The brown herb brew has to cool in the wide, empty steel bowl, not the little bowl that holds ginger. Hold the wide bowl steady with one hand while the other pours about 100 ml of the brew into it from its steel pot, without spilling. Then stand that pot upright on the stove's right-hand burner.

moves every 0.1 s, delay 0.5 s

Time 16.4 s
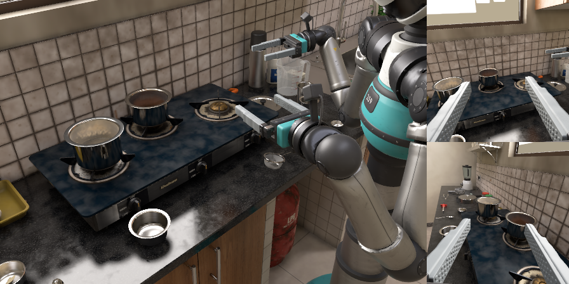C533 R532611545407509465465502594080e605652521 L518594430455507589589497545080e583646374

hold
R498501500501500500500 L498503500500499499500
R494503499502500499497 L494508500500498498496
R488505497503500498500 L489516499500497496500
R482507496505500498496 L483525498500495493495
R475511495508499497500 L477533498500492491500
R469514495510499496496 L472540498500491489496
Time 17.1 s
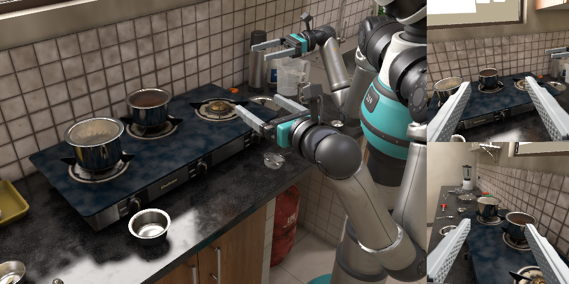C533 R531611545407510466465501594080e605652522 L518594429455507589589497545080e583646374

R465515495511499495500 L470544498499490488500
R462516493511500495496e483498504 L469545497499489487495
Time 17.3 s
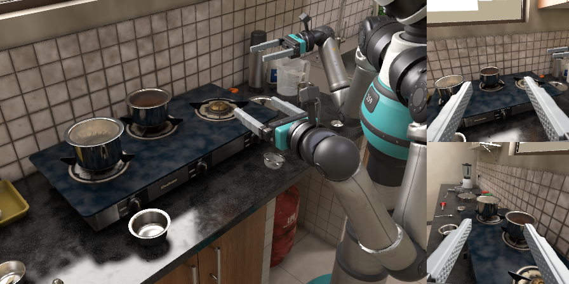C533 R528612544407512466465499594073e604652522 L515599429453509588587493548072e585646375

R462517493511500495500e481497503 L470544497499489487500e501506513
R462517493512499495495e482496504 L470544497500490488496e498505514
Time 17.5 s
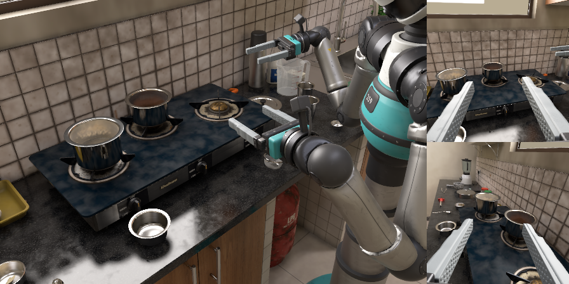C533 R524614543407515466465495593073e603652522 L511605429449511585585488552071e587648377

R462517494512499495500e482495506 L470545497500490488500e496504513
R462517494512500495496e481494505 L470545497499489488495e493503513
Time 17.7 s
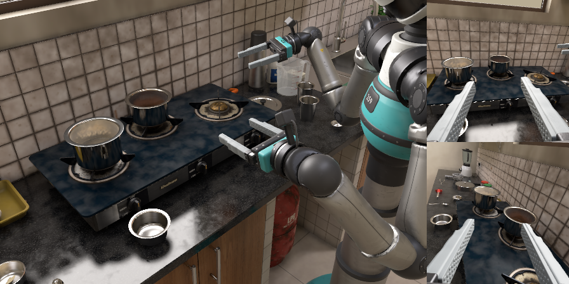C533 R514618542408523467463487592065e600652524 L503617428443518580578480559063e588649379

R462517494512500495500e479494505 L470545497499489488500e491502513
R462516495512499495496e478493504 L470545497499490488496e488502514
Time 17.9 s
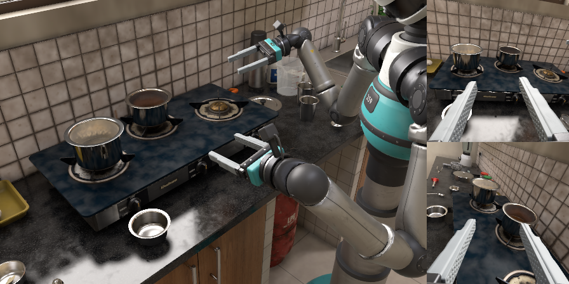C533 R508621541409527468463483591065e596651524 L498624428440522577572474564062e588650381

R462516495511499495500 L471545497499490487500
R461516494512500495496 L471544497499489487495
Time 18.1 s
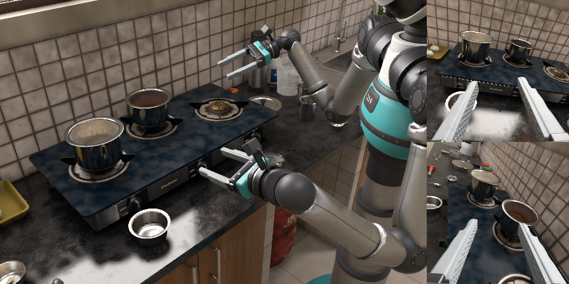C533 R500624539411533470461476589060e592650526 L492634427437527573565468569058e588651384

R463516495512500496500 L471545497499489488500
R464515495511500496500 L471545497500490488497
